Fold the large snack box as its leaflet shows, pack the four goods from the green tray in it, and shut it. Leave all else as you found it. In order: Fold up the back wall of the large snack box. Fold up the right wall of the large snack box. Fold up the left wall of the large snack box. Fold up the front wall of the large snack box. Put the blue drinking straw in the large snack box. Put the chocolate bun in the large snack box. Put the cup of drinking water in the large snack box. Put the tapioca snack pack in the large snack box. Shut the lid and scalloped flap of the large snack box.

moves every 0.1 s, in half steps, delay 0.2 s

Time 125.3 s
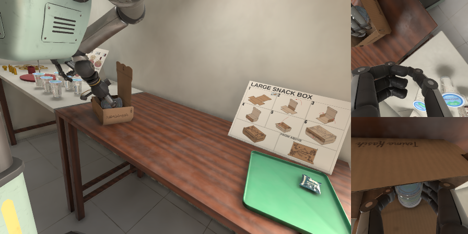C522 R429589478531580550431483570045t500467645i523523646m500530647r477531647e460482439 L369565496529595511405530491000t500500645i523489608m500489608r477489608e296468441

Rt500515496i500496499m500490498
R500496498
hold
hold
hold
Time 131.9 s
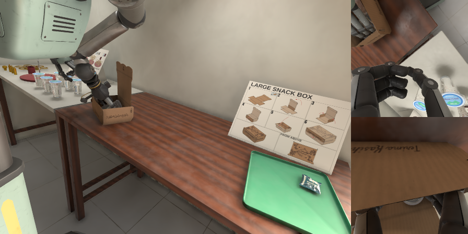C522 R429590478531581550431483570066t500458645i523540647m500541646r477540646e460483439 L369565496529595511405531491000t500500645i523489608m500489608r477489608e296468441

hold
hold
hold
hold
hold
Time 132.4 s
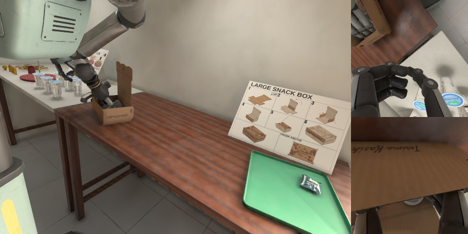C522 R429590478531581550431483570066t500458645i523540647m500541646r477540646e460483439 L369565496529595511405531491000t500500645i523489608m500489608r477489608e296468441

hold
hold
hold
hold
hold
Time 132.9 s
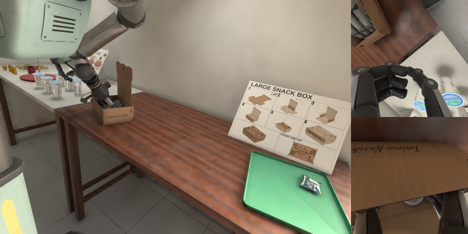C522 R429590478531581550431483570066t500458645i523540647m500541646r477540646e460483439 L369565496529595511405531491000t500500645i523489608m500489608r477489608e296468441

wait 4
R501476494t500498500i500503500m500502500r500503500
R503452492t500496500i500505500m500504500r500505500
R504434490
R504426490e509446506
R504420490t500498500i500501500e498424500
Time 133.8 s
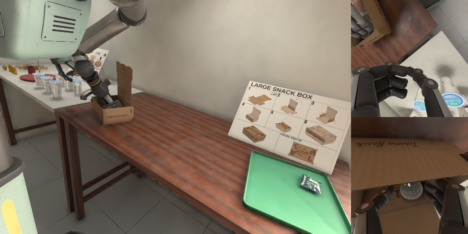C522 R429583477531581551431483570069t500456645i523543647m500543647r477543647e462478440 L368565496530595511405531491000t500500645i523489608m500489608r477489608e296468441

R504422485498500502500e495410495
R514434466487498508500e532410493
R527450446475498516500e584440495
R546474426472498522500e618480494
R562494413474498524500
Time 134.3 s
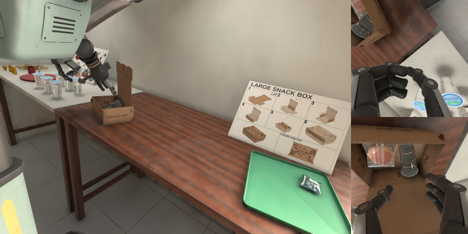C522 R431564471527585546430484570073t500454645i523545647m500545646r477545646e470457439 L368565496530595511405531491000t500500645i523489608m500489608r477489608e296468441

R571506410478500523500
R574512415480500521500
R578514419482500522500e640514449
R583516424482500522500
R588516429485500520500
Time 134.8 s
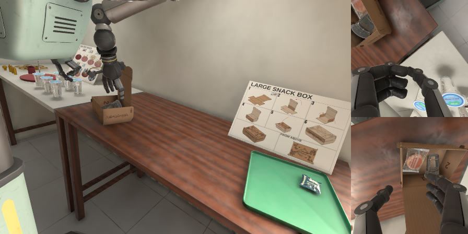C522 R447565449507596527433484572073t500454645i523545647m500545646r477545646e507458431 L369565496529595511405531491000t500500645i523489608m500489608r477489608e296468441

R594516432487500518500
R597516436487500516500e631524373
R596514440487500516500e615520358
R596512444489498517500e602534340
R599514447492498515500e581546333
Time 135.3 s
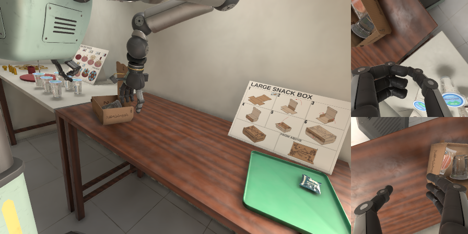C522 R471569430490598515435482574073t500454645i523545647m500545646r477545646e544464400 L369565496529595511405530491000t500500645i523489608m500489608r477489608e296468440

R603516449492498511500e558544339
R605512452493498509500
R604510456493498509500
R606512458493498507500
R605510462495498505500
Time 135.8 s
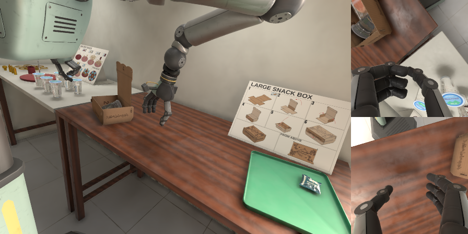C522 R498573416478597506436480575073t500454645i523545647m500545646r477545646e558474357 L369565496529595511405530491000t500500645i523489608m500489608r477489608e296468441

R605508462495498505500
R605508462495496503500
R605508464496496501500
R607506466496496499500
R606506468496496499500
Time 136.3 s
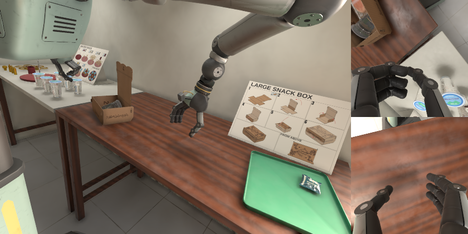C522 R526576405472596501436480574073t500454645i523545647m500545646r477545646e557476338 L369565496529595511405530491000t500500645i523489608m500489608r477489608e296468441

R606506468496496497500
R606504468
R604502470499496496500
R604502470499494494500
R604502468499494492500
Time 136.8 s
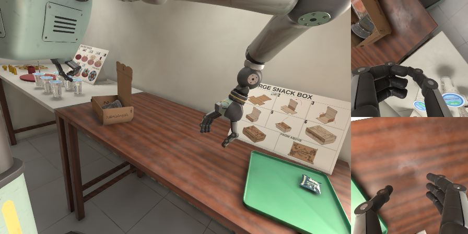C522 R555577397472596498434482573073t500454645i523545647m500545646r477545646e556476335 L369565496529595511405530491000t500500645i523489608m500489608r477489608e296468441

R606502470499496492500
R604502470500496490500
R604500470500494488500
R604500468502494488500
R604500468502494488500
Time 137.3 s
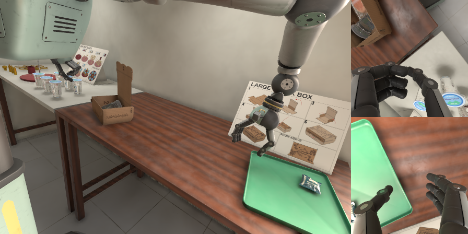C522 R584578388478597496429487569073t500454645i523545647m500545646r477545646e557476342 L369565496529595511405530491000t500500645i523489608m500489608r477489608e296468441

R605500464502494486500
R603498464502494484500
R601498461503496482500e500512551
R598500459503496482500
R587502459504494485500
